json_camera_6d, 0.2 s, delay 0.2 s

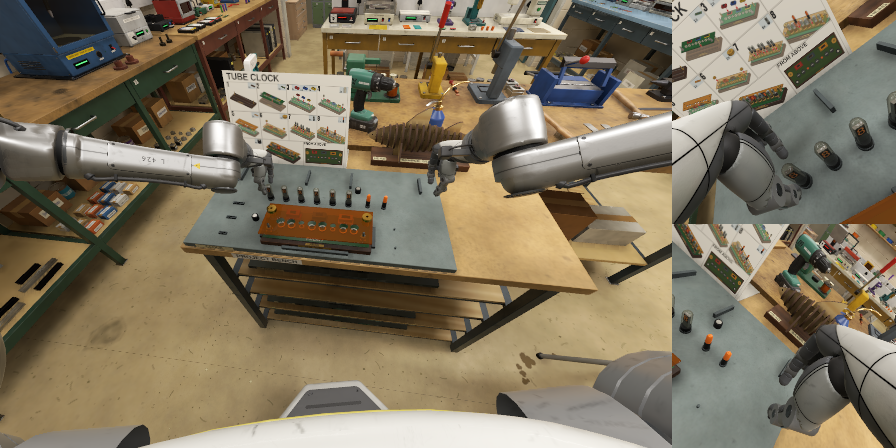R 243 -96 589, 0 65 76, -6 -76 64, 14, tips 15 29 134, 16 73 135, 7 47 80, -11 43 71. L -209 -120 728, 0 65 76, -12 76 -64, 21, tips 14 -25 134, 17 -76 135, 7 -47 80, -11 -44 71. Base. Head -4 50. Camera 557, 0 -64 -77
{"right": {"position": [0.243, -0.096, 0.589], "rotation": [-0.998, 0.045, -0.043, -0.062, -0.763, 0.644], "gripper": 0.014, "thumb": [0.015, 0.029, 0.134], "index": [0.016, 0.073, 0.135], "middle": [0.007, 0.047, 0.080], "ring": [-0.011, 0.043, 0.071]}, "left": {"position": [-0.209, -0.120, 0.728], "rotation": [0.993, 0.093, -0.076, -0.120, 0.757, -0.642], "gripper": 0.021, "thumb": [0.014, -0.025, 0.134], "index": [0.017, -0.076, 0.135], "middle": [0.007, -0.047, 0.080], "ring": [-0.011, -0.044, 0.071]}, "base": [0.000, 0.000, 0.000], "head": [-0.071, 0.868]}

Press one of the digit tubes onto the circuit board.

{"right": {"position": [0.243, -0.096, 0.589], "rotation": [-0.998, 0.045, -0.043, -0.062, -0.763, 0.644], "gripper": 0.002, "thumb": [0.016, 0.040, 0.132], "index": [0.018, 0.061, 0.133], "middle": [0.006, 0.047, 0.078], "ring": [-0.011, 0.043, 0.069]}, "left": {"position": [-0.209, -0.113, 0.737], "rotation": [0.993, 0.093, -0.076, -0.120, 0.758, -0.641], "gripper": 0.021, "thumb": [0.015, -0.025, 0.134], "index": [0.017, -0.076, 0.135], "middle": [0.007, -0.047, 0.080], "ring": [-0.011, -0.044, 0.071]}, "base": [0.000, 0.000, 0.000], "head": [-0.070, 0.868]}
